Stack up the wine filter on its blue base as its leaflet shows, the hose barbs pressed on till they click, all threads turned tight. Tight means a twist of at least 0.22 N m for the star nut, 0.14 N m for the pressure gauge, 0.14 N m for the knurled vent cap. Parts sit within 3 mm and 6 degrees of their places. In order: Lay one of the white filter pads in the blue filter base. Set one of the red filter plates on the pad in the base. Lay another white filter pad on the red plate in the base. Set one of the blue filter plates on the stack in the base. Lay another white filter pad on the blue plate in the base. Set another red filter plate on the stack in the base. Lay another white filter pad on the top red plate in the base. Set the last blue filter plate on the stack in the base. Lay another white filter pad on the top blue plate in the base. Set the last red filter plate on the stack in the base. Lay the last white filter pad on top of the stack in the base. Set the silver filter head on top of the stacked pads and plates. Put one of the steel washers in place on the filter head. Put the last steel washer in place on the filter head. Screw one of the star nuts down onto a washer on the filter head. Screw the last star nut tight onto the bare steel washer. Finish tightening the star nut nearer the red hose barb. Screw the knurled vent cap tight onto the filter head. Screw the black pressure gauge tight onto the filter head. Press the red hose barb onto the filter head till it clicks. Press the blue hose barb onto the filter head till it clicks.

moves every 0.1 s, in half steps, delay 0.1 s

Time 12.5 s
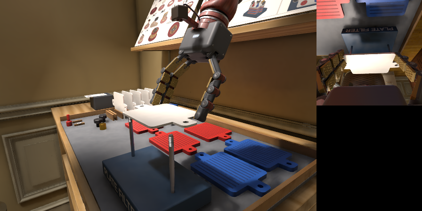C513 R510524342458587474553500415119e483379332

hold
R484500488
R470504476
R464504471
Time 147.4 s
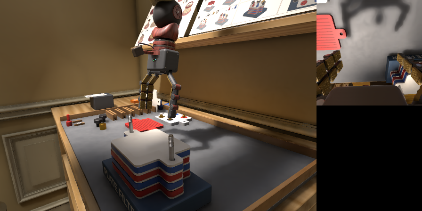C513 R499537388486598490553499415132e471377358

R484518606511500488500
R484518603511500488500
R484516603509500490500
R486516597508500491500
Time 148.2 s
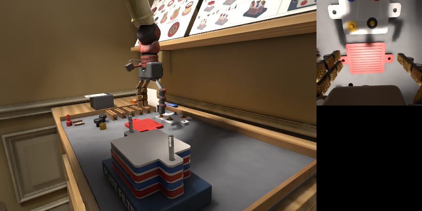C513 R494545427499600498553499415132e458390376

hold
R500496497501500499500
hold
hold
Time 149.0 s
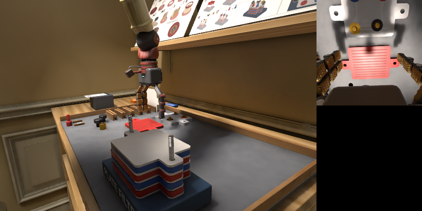C513 R494553429500600499553499415132e458398378

R500528497
R498524496
R500512497
hold
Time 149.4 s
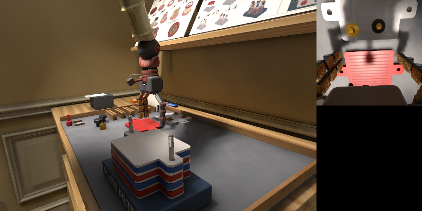C513 R494558429500600500553500415132e459402379

hold
R497496497500500500478
hold
hold
hold
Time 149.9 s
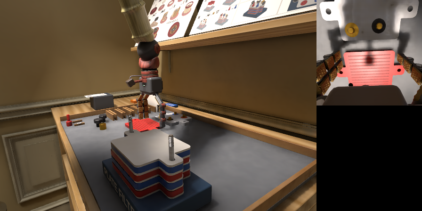C513 R494558429500600499553499415132e459402379

hold
hold
R500496497
hold
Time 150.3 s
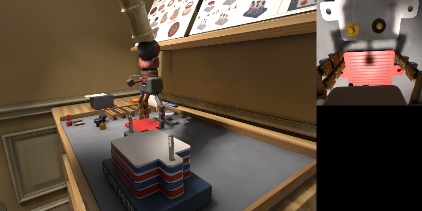C513 R494558429500600499553499415119e459402379

hold
hold
hold
hold
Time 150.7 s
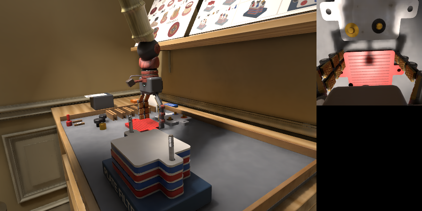C513 R494558429500600499553499415119e459402379

R499476499
R499456492
R505430470
R509420439
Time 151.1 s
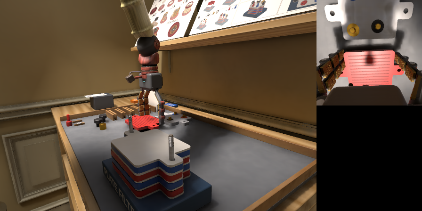C513 R495553428500600500553500415119e459399379

R515416417
R515422404
R517430400
R516438397
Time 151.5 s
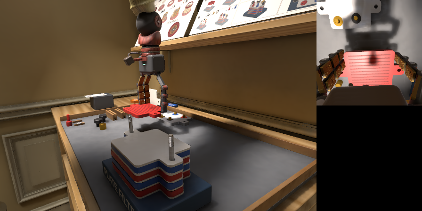C513 R497537411501600501553500415119e460381369

R518444395
R519450391
R519456388499500501500
R519460386
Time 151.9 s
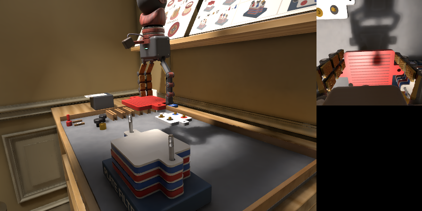C513 R501527390500600500553500415119e463367356

R518466383
R518470383
R521476383
R521484383
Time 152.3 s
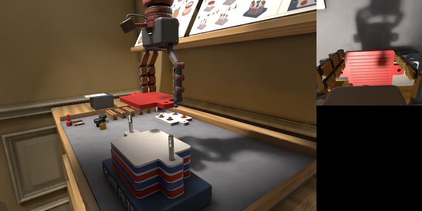C513 R505520364500600501553501415119e468356338

R520492384
R518500393
R512510417
R507516447
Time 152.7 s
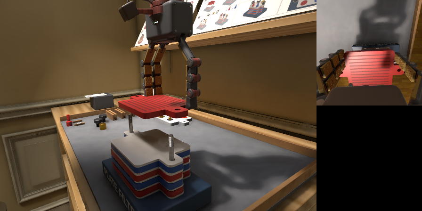C513 R508520344500600501553501415119e471354328

R503512476
hold
hold
hold
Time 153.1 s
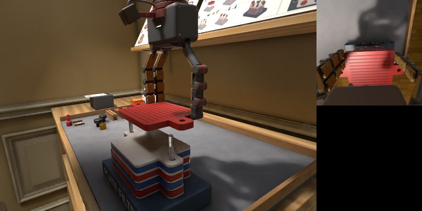C513 R508523340500600500553500415119e474355325

hold
hold
R491500489e496510496
R481504483
R472504480
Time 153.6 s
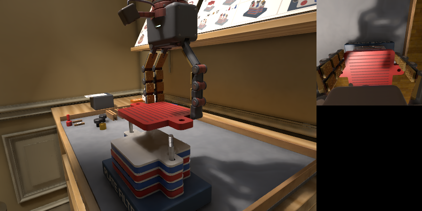C513 R508523340500600500553500415119e473355324

R479498484
R488500489
hold
hold
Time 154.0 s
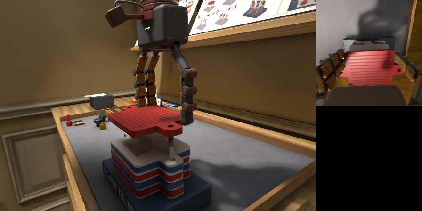C513 R504524337500600500553500415119e472356323

hold
hold
R497500497
R499504499
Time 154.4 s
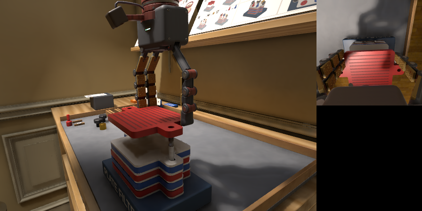C513 R504524337500600500553500415119e473356323

R499508499
R500506497
R498506496
R498506496
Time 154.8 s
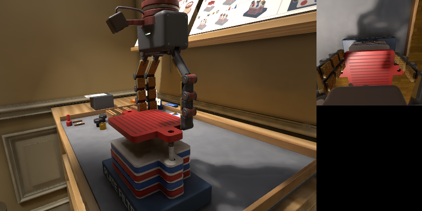C513 R504526337500600500553500415119e473357324

R497508497
R499508499
R499506499
R500506497
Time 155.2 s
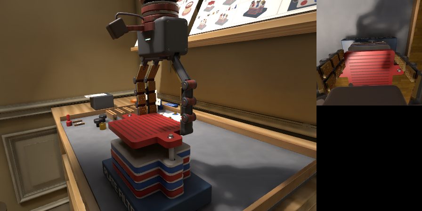C513 R504528337500600500553500415119e475359324

R500506497
R500506497
hold
R497498497
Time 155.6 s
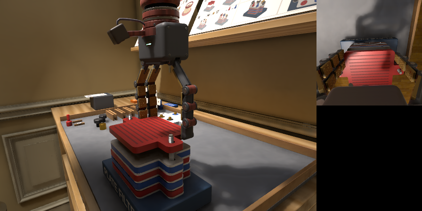C513 R504530337500600500553500415119e476361325

hold
hold
R500506497
R500516497
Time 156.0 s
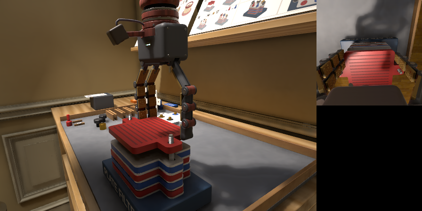C513 R504531337500600500553500415119e476361325

R498520496
R500516497
hold
hold
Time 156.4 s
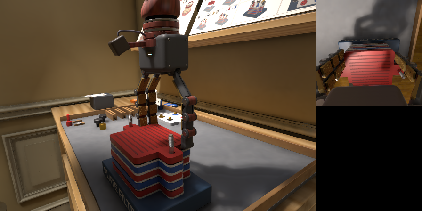C513 R504535337500600500553500415119e478365326

hold
hold
R499498499500500500513
hold
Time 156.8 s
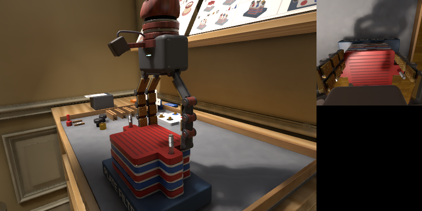C513 R504535337500600500553500415119e478364326

hold
hold
hold
hold
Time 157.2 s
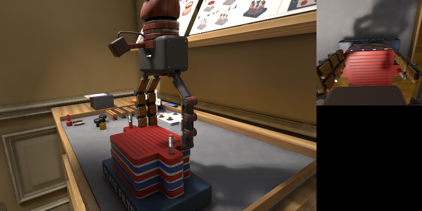C513 R504535337500600500553500415124e478365326

hold
hold
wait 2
R504474504
R508456518499500499500
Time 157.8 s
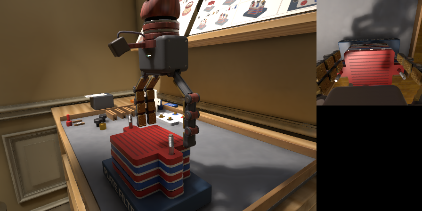C513 R504535337500600500553500415132e477364326

R502460552497500495500
R485482583492500491500
R478498606491500489500
R479500615492500488500
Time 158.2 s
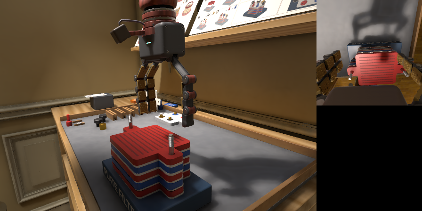C513 R504529349504600496553494415132e469361337

R477500613493500486500
R478500609496498486500
R478500609499498486500
R478500609500498484500
